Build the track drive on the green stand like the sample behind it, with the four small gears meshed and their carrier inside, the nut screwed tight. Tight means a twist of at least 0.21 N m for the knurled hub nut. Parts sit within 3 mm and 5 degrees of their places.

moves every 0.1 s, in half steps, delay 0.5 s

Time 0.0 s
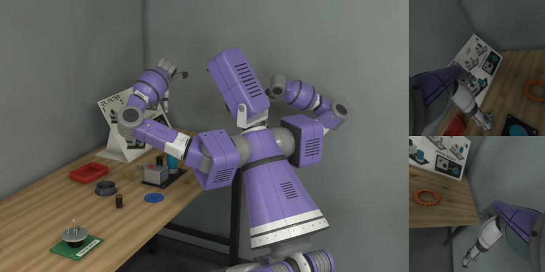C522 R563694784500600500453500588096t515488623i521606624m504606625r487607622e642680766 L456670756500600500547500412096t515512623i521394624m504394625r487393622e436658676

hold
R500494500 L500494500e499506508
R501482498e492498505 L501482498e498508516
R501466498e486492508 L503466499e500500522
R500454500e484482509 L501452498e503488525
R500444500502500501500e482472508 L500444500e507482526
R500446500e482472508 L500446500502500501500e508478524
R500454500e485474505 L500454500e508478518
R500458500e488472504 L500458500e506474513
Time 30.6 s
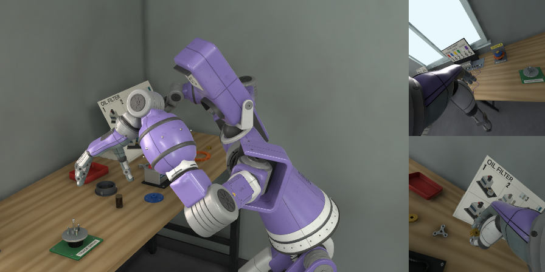C522 R448701764500600500417500556017t515529624i524561625m506562625r490542556e543644740 L443643532500600500600500507096t515512623i521394624m504394625r487393622e508645496

R467500389500502500500
R466500387498502499500
R467502385
R469502385
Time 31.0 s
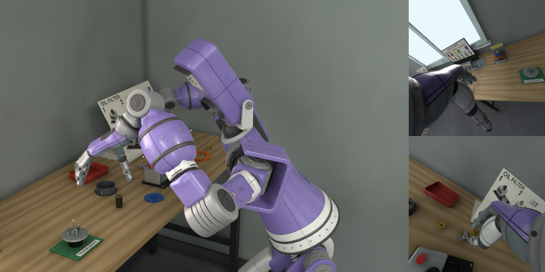C522 R442701740500600500418500557017t515529624i524561625m506562625r490543556e536647741 L443643532500600500600500507096t515512623i521394624m504394625r487393622e508645496

R469500385500502500500e386548463
R467500385
R467500385500502500500
R470502388
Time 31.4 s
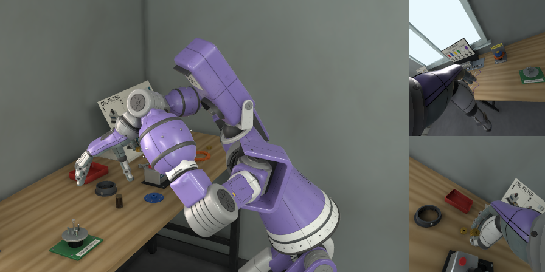C522 R435701717500600500419500559017t515530624i524561625m506562625r490543556e520655742 L443643532500600500600500507096t515512623i521394624m504394625r487393622e508645496

R469500385500502500500e395520422
R467500385e404496421
R468500387500502500500e413472420
R469500390e422458417
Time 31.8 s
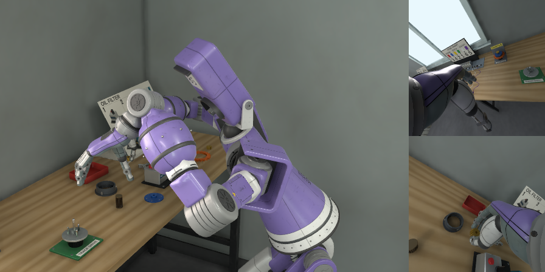C522 R428701693500600500420500560017t515530624i524561625m506562625r490543556e497665735 L443643532500600500600500507096t515512623i521394624m504394625r487393622e508645496

R468498387500502500500e429450411
R469498385e436446403
R470500388500502500500e447444398
R469500385e455438393
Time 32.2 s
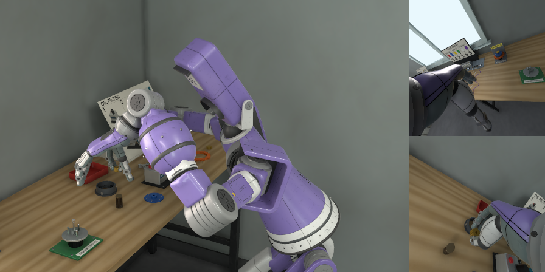C522 R421701670500600500421500561017t515530624i524561625m506562625r490543556e476670720 L443643532500600500600500507096t515512623i521394624m504394625r487393622e508645496

R469498385e465438388
R467500389499502502500e475454386
R468498387e482482384
R469502390497502501500t500515496i498492497e489500382
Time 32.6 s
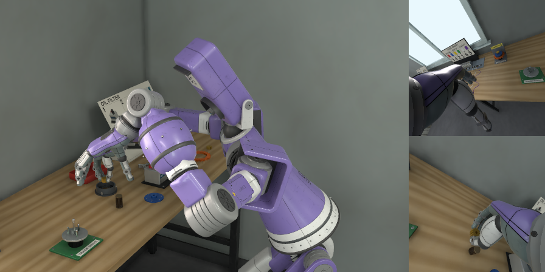C522 R415701647500600500422500562017t515530624i524561625m506562625r490543556e461660702 L443643532500600500600500507096t515512623i521394624m504394625r487393622e508645496

R474518405
R482544440
R494564472500500500500
R498564493
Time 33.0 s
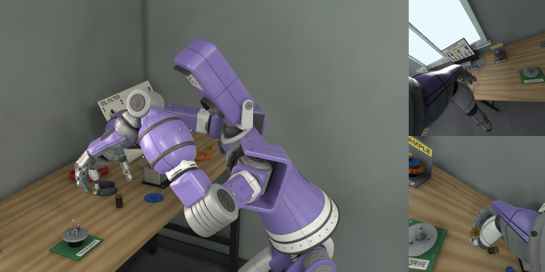C522 R408701624500600501423500563017t515530624i524561625m506562625r490543556e453649678 L443643532500600500600500507096t515512623i521394624m504394625r487393622e508645496

R500546500
hold
R500504500
R500500500
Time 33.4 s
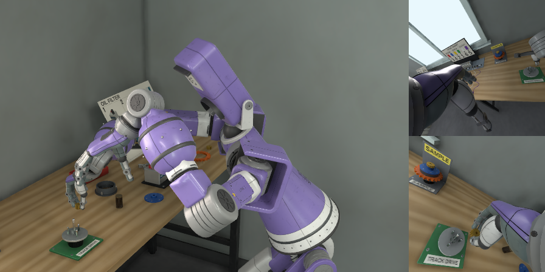C522 R403705605500600500423500564017t514529624i523560625m506562625r490543556e452651658 L443643532500600500600500507096t515512623i521394624m504394625r487393622e508645496

hold
R500500500500502500500
R499500497500508500500
R498504495500512500500
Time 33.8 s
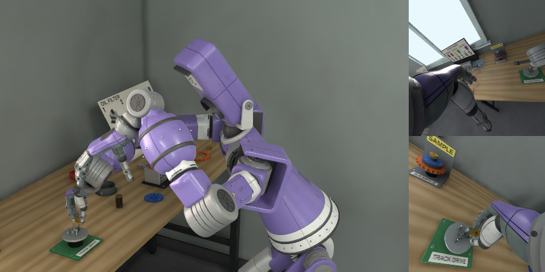C522 R402715604500600500423500564017t514529624i523560625m506562625r490543556e451657657 L443643532500600500600500507096t515512623i521394624m504394625r487393622e508645496

R498510495500512500500
R499514497500508500500
R498516499t502516495i499494498
R500520500
R500522500
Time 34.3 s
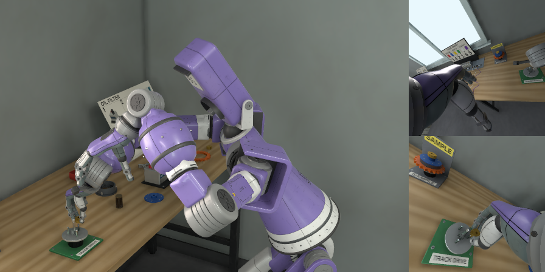C522 R402715604500600500426500567017t514529624i523560625m506562625r490543556e452657656 L443643532500600500600500507096t515512623i521394624m504394625r487393622e508645496

R500524500e501508498
R500524500e500506494
R500518500
R500510500
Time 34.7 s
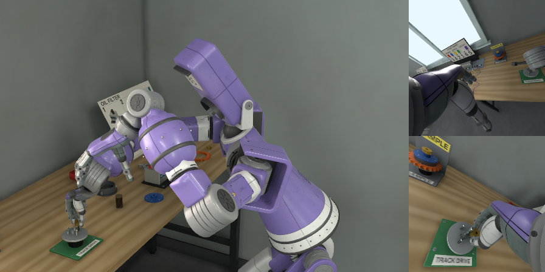C522 R402718603500600500429500570017t514529624i524560625m506562625r490543556e452659653 L443643532500600500600500507096t515512623i521394624m504394625r487393622e508645496

hold
hold
Rt501508498i499496499m500496499
Rt499500500i500499500m500499500
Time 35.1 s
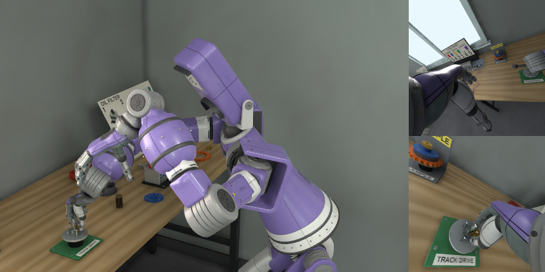C522 R402723603500600500429500570017t515529624i524561625m506562625r490543556e452661653 L443643532500600500600500507096t515512623i521394624m504394625r487393622e508645496

R500500500t500499500i500501500m500501500
R500496500t500499500i500502500m500502500
R500480500t500498500i500503500m500502500
R500458500m500502500
R500426500i500502500
R502408505t501500500i500503500m500502500r500498505
R511414528r500499505e498448538
R522434555r500499505e497454563
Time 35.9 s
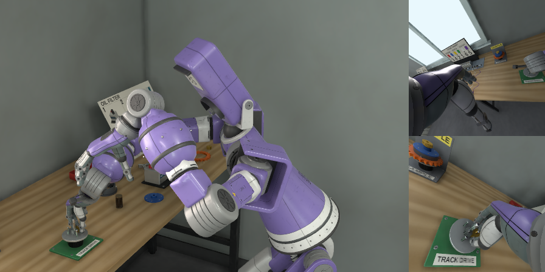C522 R402723603500600500429500570021t514527624i524562625m506564625r490543556e452661652 L443643532500600500600500507096t515512623i521394624m504394625r487393622e508645496

R532464585r500499505e502464597
R540486603r500499505e507476612
R543502611501502498500e513490612
R543502611e521494613
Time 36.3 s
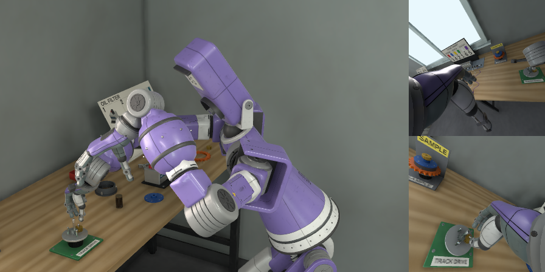C522 R402710604500600500429500570025t514526624i524565625m506566625r490542557e452655654 L443643532500600500600500507096t515512623i521394624m504394625r487393622e508645496

R543502611e530498612
R543502611e540500609
R545502613e548504610
R544502609e555506602
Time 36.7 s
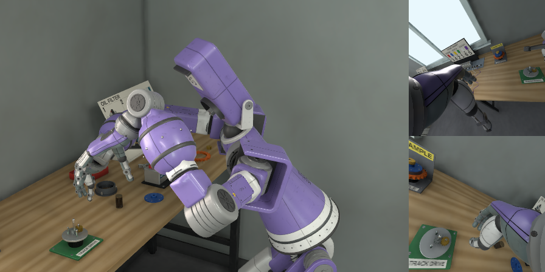C522 R408701619500600500429500570026t515526624i524567625m506567625r490540564e452647672 L443643532500600500600500507096t515512623i521394624m504394625r487393622e508645496

R543500611e565506600
R544502609e574506597
R542500608e583510591
R542502608e593512587
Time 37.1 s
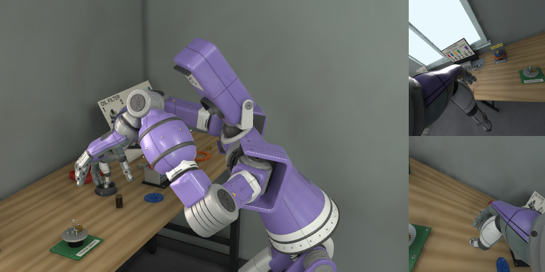C522 R417700641499600500429500571026t515526624i524567625m506567625r490540566e458646695 L443643532500600500600500507096t515512623i521394624m504394625r487393622e508645496

R542500608
R543500606
R542500608
R544500609
